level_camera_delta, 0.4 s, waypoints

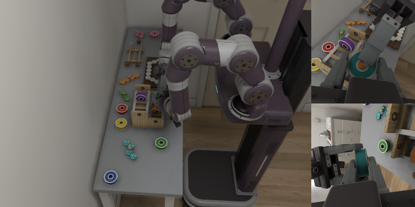R 20 909 866, -15 49 -86, -24 83 51, 23. L 20 908 845, -30 51 81, 95 6 32, 55. Base. Camera 1106, 0 75 66, 100 0 0

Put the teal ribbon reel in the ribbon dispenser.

R500501498500500500477 L500499500501500500519 B500500500
